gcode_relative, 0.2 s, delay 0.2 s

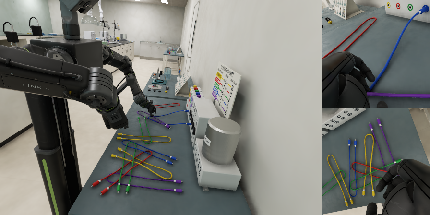R 328 -253 364, -24 92 -32, 43 -19 -88, 11, tips 14 23 91, 15 56 92, 5 37 62, -8 34 55, -18 33 50. L 405 406 36, 41 -11 -91, -28 -96 0, 22, tips 13 -15 91, 14 -62 92, 5 -36 62, -8 -34 55, -18 -33 50. Base. Camera 470 -755 628, -1 91 -41, 99 6 9

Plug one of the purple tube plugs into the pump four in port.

T2 G91 G1 X0.2 Y-1.3 Z2.2 A0.0 B0.0 C0.0 S16.7
